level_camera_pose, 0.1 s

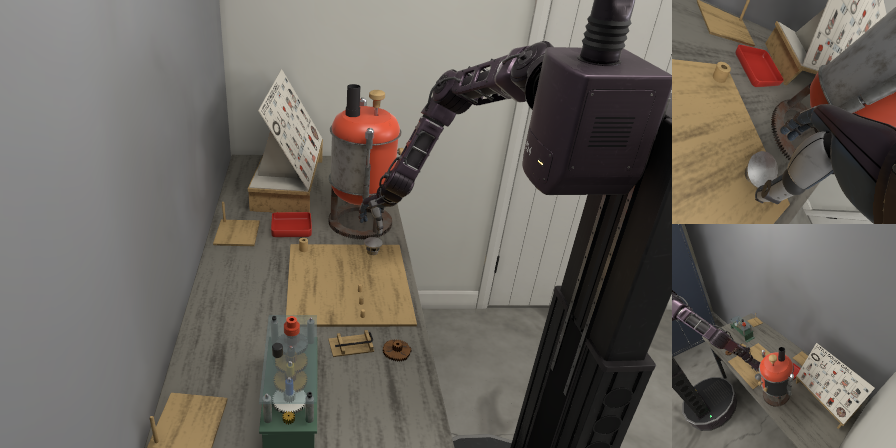R 124 871 1413, 2 100 -1, -53 1 85, 68, tips 12 -1 105, 19 79 106, 5 79 106, -8 34 55, -18 32 50. Base. Camera 983, 1 52 85, 100 -3 0
R531718603502600499447501585068t500500500i500500500m500500500r500500500l500500500 B500500500

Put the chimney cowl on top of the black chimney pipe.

R533724606500600500447500585068
